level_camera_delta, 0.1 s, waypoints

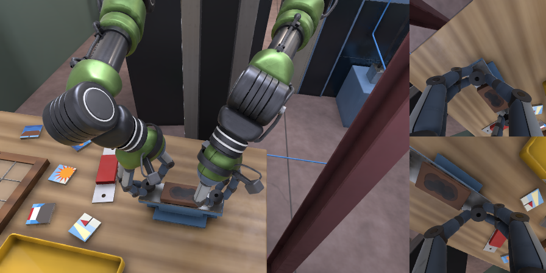R -102 475 305, 0 100 -1, -86 -1 -51, 20, tips 0 -19 145, 12 17 146, -12 19 146. L 41 476 278, 1 100 1, -74 1 -68, 20, tips 0 20 145, 12 -17 146, -12 -19 146. Base. Camera 558, 3 73 68, 100 -4 0

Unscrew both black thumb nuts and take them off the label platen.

R500499500501481499486t500511496i500492497m500491497 L499500500499481500486t500489496i500508498m500510497 B500500500
